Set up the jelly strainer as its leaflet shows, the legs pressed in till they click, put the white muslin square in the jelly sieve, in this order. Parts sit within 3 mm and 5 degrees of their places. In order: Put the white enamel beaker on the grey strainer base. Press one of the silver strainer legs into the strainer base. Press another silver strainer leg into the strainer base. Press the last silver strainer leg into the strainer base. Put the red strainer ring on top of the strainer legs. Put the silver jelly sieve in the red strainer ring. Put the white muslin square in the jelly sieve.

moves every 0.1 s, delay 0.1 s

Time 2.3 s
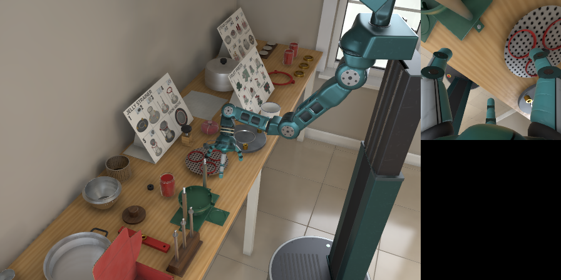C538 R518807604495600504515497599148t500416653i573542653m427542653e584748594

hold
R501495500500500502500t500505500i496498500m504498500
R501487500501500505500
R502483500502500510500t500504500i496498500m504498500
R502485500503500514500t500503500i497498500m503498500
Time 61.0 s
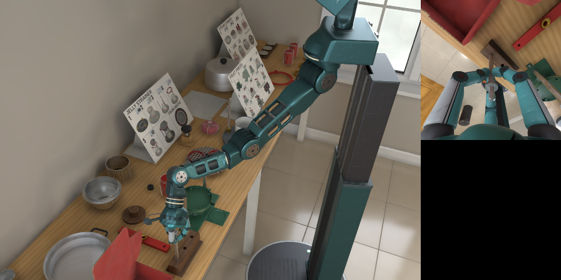C538 R473792486499600500517500598005t500490651i510506652m490506652e534726535

R503465502497500504500
R506466504494500509500
R509469507492500512500
R510470509491500514500
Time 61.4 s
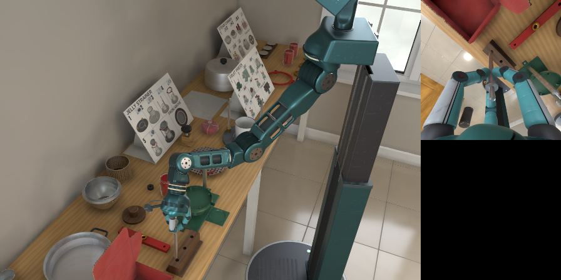C538 R475776487491599494517508598005t500490651i510506652m490506652e541736539

R511465510491501513500
R512457510493501511500
R511450510495500508500
R511449511497500505500
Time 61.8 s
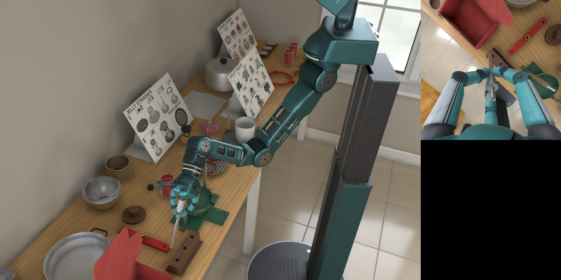C538 R478762490475595483515521597005t500490651i510506652m490506652e547742543

R510450510
R510453509499501501500
R508463507
R506475506
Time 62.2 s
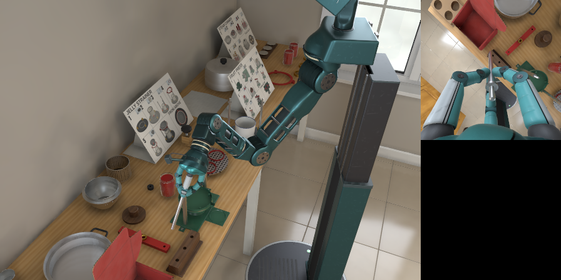C538 R483742494469593480515525596005t500490651i510506652m490506652e544740543

R503487503
hold
hold
hold
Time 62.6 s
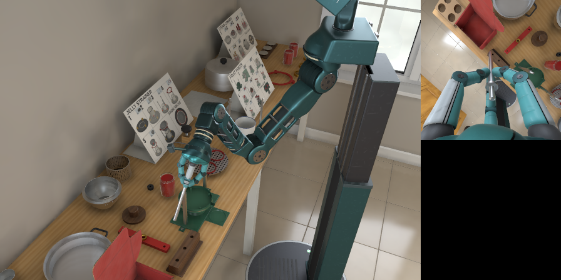C538 R485735496470593480515525596005t500490651i510506652m490506652e542737542

hold
B500500496
B499500490
B498500481
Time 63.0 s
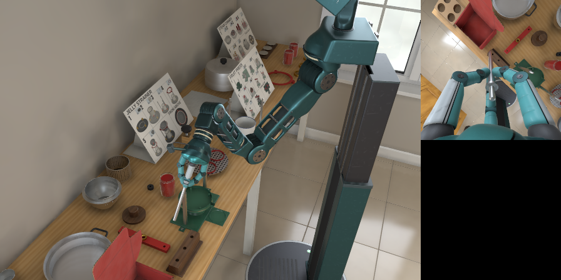C538 R484735496470593480516525596005t500490651i510506652m490506652e542737542

B497500474
R500499502 B496500466
B496500459
B495500452
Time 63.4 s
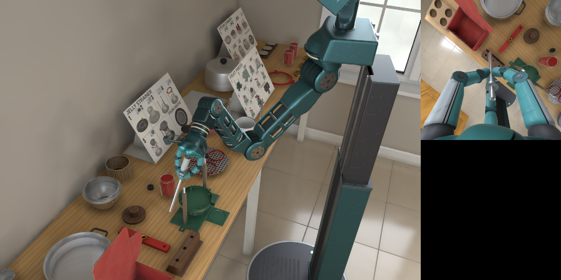C538 R479735510468593484525525594005t500490651i510506652m490506652e541737550

B494500446
R500500501 B493500440
B493500435
B493500430
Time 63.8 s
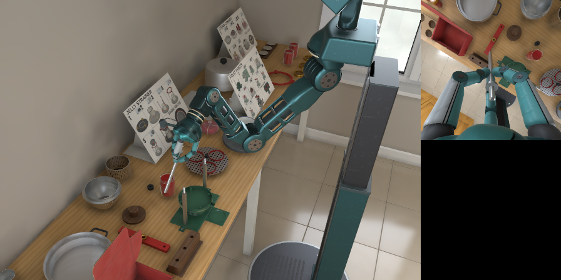C538 R475735530466593488538525589005t500490651i510506652m490506652e541737559

B492501425
B491501421
B491501419
B491501416
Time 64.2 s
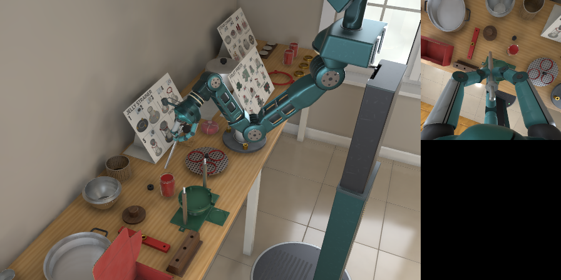C538 R474735565464593497559525577005t500490651i510506652m490506652e546737578

B491501414
R500500501 B491501412
B491501413
B490501412
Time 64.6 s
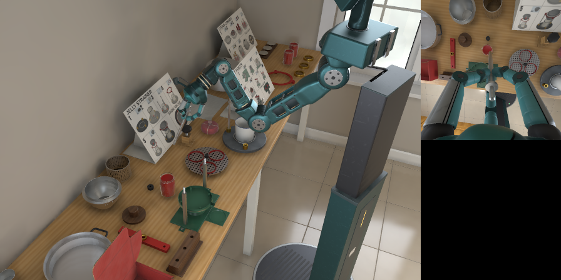C538 R480735596464593505574525562005t500490651i510506652m490506652e552737591

B490501413
B491501415
B492501419
B492501422
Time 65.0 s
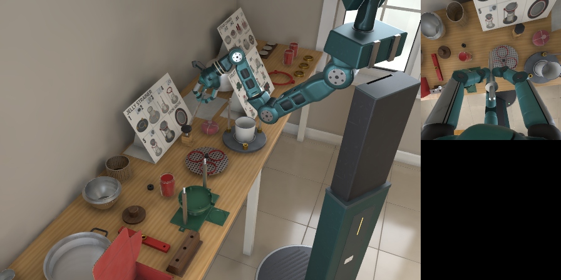C538 R495735628466593514587525542005t500490651i510506652m490506652e564737605

B492501425
B492501429
R500499499 B493501434
B493501439
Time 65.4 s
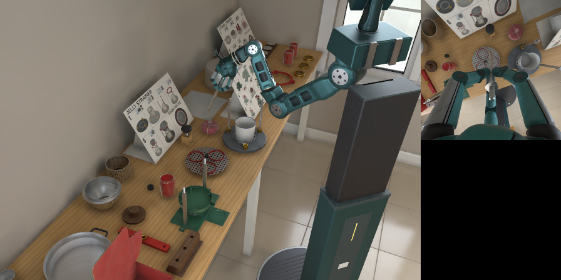C538 R514735651470593521594525522005t500490651i510506652m490506652e577737614

B494501445
R499500499 B495501452
B496501459
B497500466
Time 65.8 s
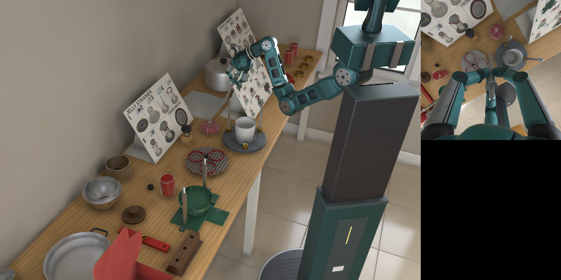C538 R531735665474593525596525507005t500490651i510506652m490506652e588737619

B497500473
B498500480
Rt500521487i472483476m527483478 B499500487
R499500499
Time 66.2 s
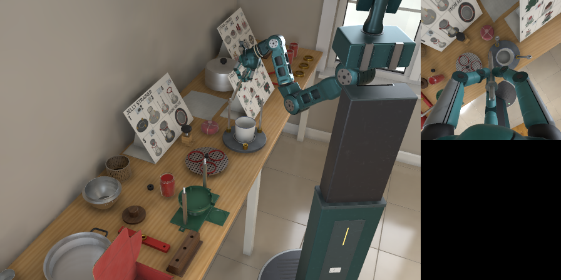C538 R539735671476593527597525500005t500490651i510506652m490506652e594737621

hold
R499500500
hold
hold
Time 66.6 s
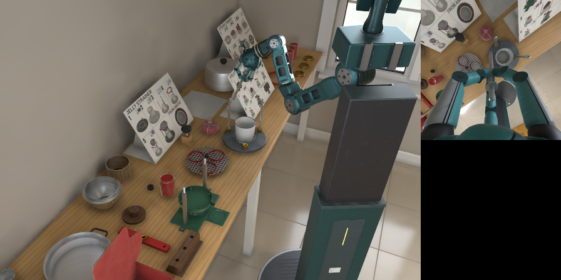C538 R540735671476593527597525499005t500490651i510506652m490506652e594737621

R501501499
R503510495499498499500
R504520489498496497500
R506532482498494496500
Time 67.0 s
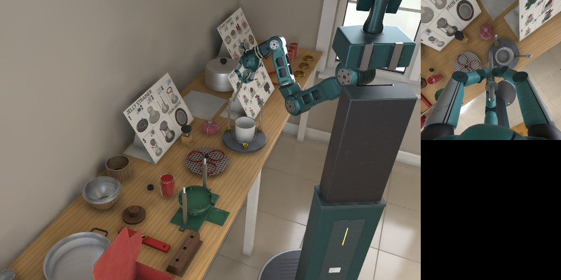C538 R540738670477594526597524501005t500490651i510506652m490506652e595738621

R507540477498493497500
R508545475496493495500
R508546478493493493500
R506543486490493490500
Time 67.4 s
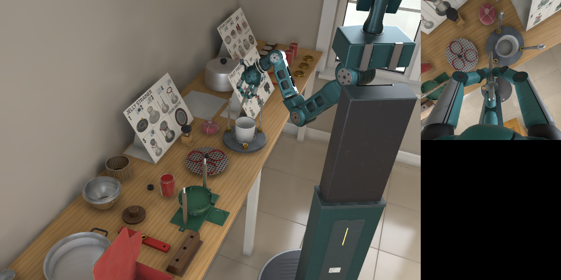C538 R544758659482597518598516510005t500490651i510506652m490506652e601748610

R505539497489494489500
R505535507490496488500
R505534513491497489500i472482476m527483478
R503531511494498493500i472482476m527483478
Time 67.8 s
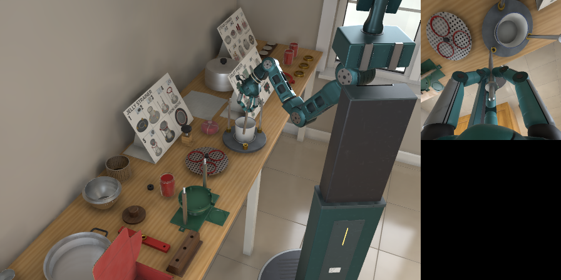C538 R546772660496600504599503515005t500490651i510506652m490506652e600747612

R501528505i472482476m527483478
R501522500i472482476m527483478
R501514499i472482476m527483478
R500507500i472482476m527483478
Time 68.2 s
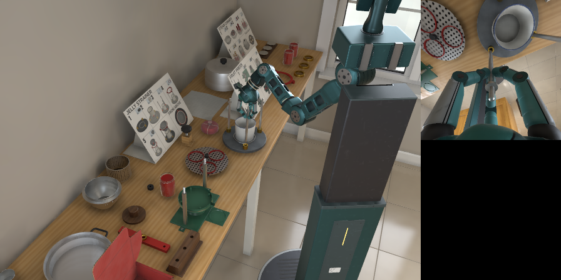C538 R547783661500600500599500517005t500490651i510506652m490506652e600746613

R500504500i472482476m527483478
R500502500i472482476m527483478
Ri472482476m527483478
Ri472482476m527483478
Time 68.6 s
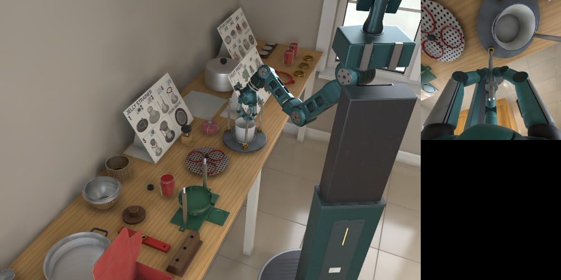C538 R547784661500600500599500516005t500490651i510506652m490506652e600746612

Ri472482476m527483478
R500500500i472482476m527483478
R500504500i472482476m527483478
R499508500i472482476m527483478
R500509500501500499500i472482476m527483478
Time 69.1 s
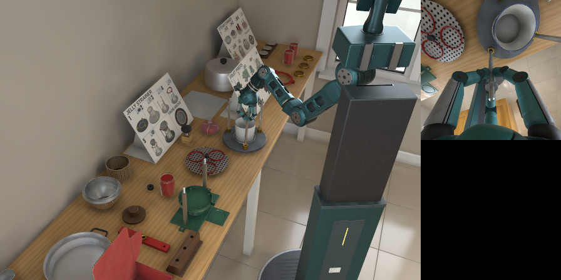C538 R547785661500600500599500516005t500490651i510506652m490506652e600746612

R500509500i472482476m527483478
R500509500i472482476m527483478
R500508500i472482476m527483478
R500505500i472482476m527483478
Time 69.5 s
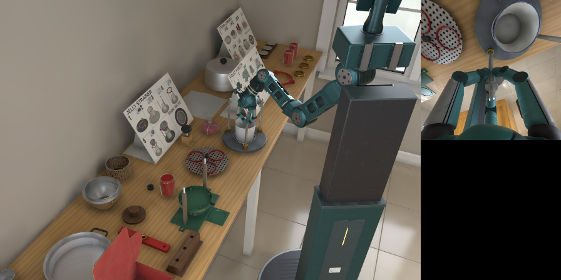C538 R547789661501600501599499516005t500490651i510506652m490506652e601747611

Ri472482476m527483478
Ri472482476m527483478
Ri472482476m527483478
R500500500i472482476m527483478
R500504500i472482476m527483478
R500509500i472482476m527483478
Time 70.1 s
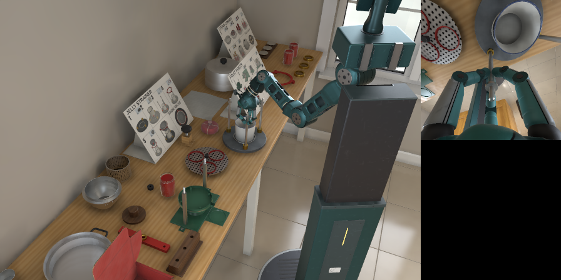C538 R547790662501600501599499516005t500490651i510506652m490506652e601747611

R500512500i472482476m526483478
R500512500i472482476m526482478
R501510499i472482477m526483479
R502512499i472482477m526483479
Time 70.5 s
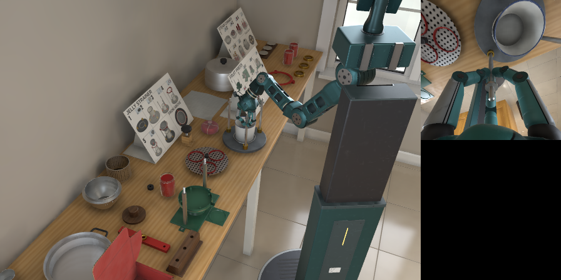C538 R546793662500600502599500516005t500490651i510506652m491505651e601747611

R501512499i472482477m526483479
Rt500522486i472484477m528484478
R500507500
R500502500
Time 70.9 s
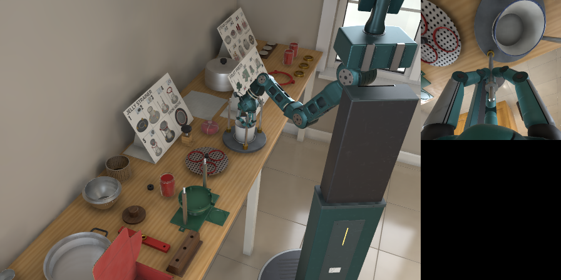C538 R547794662500600502599500516005t500490651i510506652m490506651e601747611

R500499500
R500496500
hold
hold
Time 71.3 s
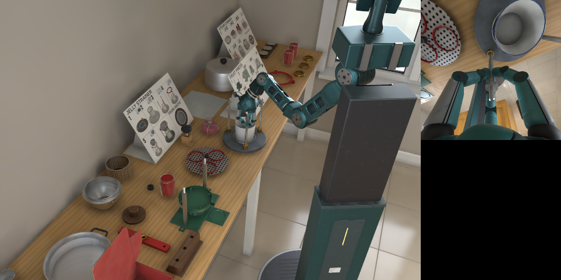C538 R547793662501600501599499516005t500490651i510506652m490506652e601748611

Rt500518489i475486482m524486482
Rt500507496i486492491m514492491
Rt500469507i522513506m478513506
Rt500424498i563536499m437536500
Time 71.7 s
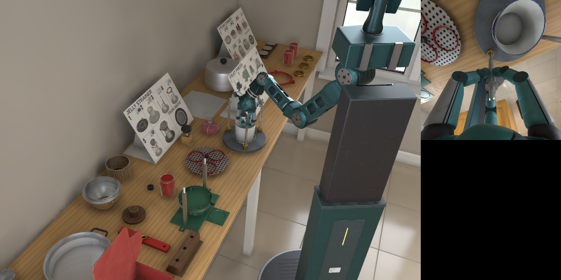C538 R547793662501600501599499516006t500489651i510506652m490506652e601748611

Rt500413486i578545488m422545488
Rt500438478i560535481m440535481
Rt500473485i531518483m469518483
Rt500490494i513508490m487508490
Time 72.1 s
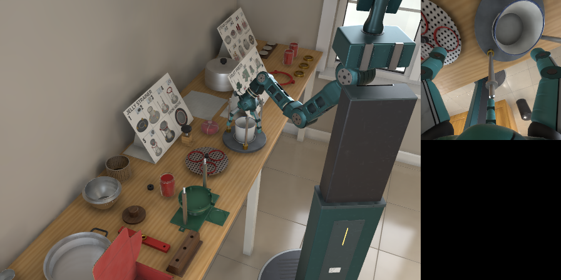C538 R547792662501600501599499516148t500402642i586550644m414550644e601747611

Rt500491494
hold
Rt500497497
Rt500499499
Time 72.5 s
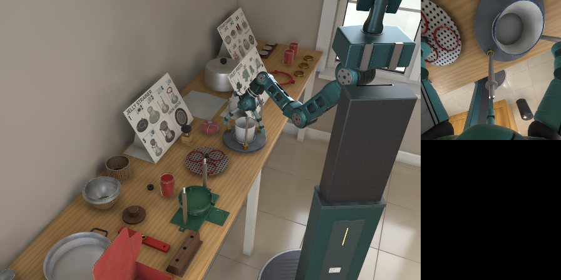C538 R547792662501600501599499516148t500392636i594555637m406554637e601747611

R500494500
R500484500
R500475500
R500470500
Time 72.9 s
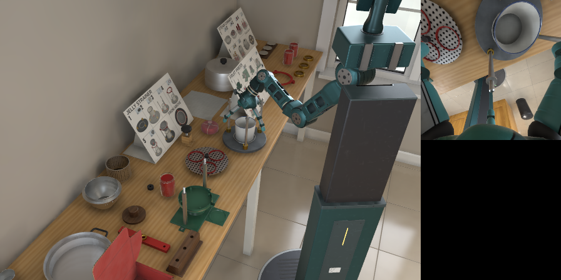C538 R547788662501600501599499516148t500391635i594555637m406554638e601747611

R500468500
R500467500
R499472498503499503500
R496481493507498507500
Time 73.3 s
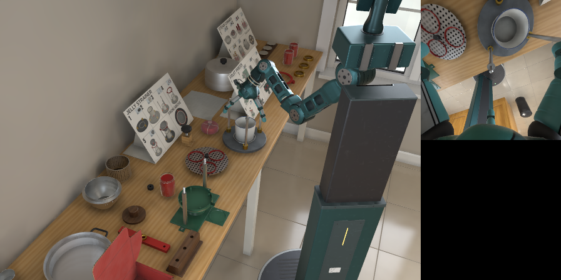C538 R546775662500600502599500517148t500391635i594555637m406554638e599745614

R494488489510497510500
R491490486511496511500
R487490483510494511500
R482489481509493510500
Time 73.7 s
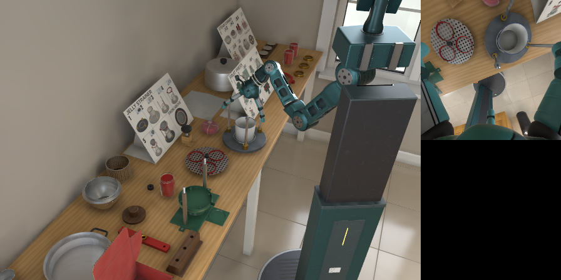C538 R543769657485598516597511522148t500391635i594555637m406554638e602749608

R482490482507494508500
R485492485504495505500
R490495491
R496498496500499501500
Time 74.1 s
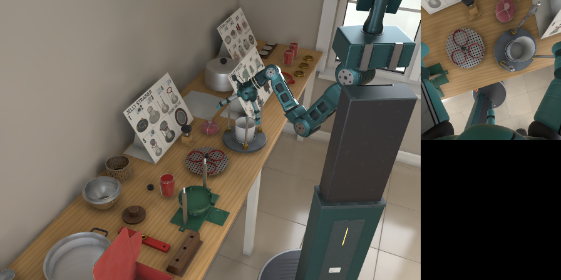C538 R536765650474594522593518531148t500391635i594555637m406554638e603752602

hold
hold
hold
B500500493
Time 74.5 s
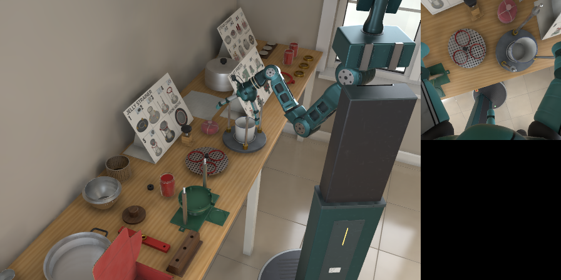C538 R536765650473594522593519532148t500391635i594555637m406554638e603752602

B500500478
R501500501 B500500458
B500500444
B500500437
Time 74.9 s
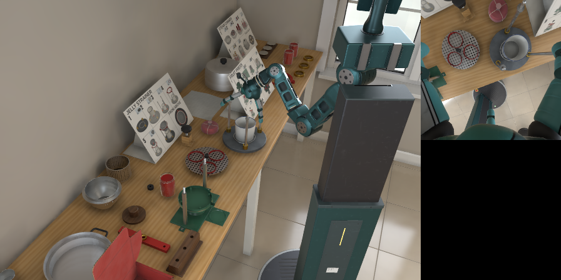C538 R543765657476594524595519524148t500391635i594555637m406554638e606752603

B500500440
B500500450
B500500467
B500500486
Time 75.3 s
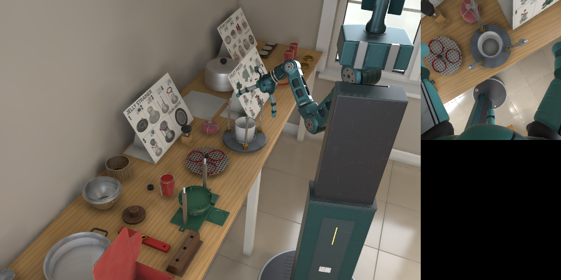C538 R562765670479594528598519509148t500391635i594555637m406554638e615752607

R498500499 B504500498
B509500501
B516500500
R501501503 B523500498
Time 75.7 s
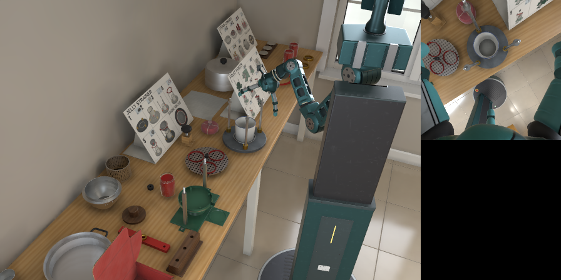C538 R563765672480594528598519507148t500391635i594555637m406554638e616752609

B530500497
B535500497
B541500496
B546500496
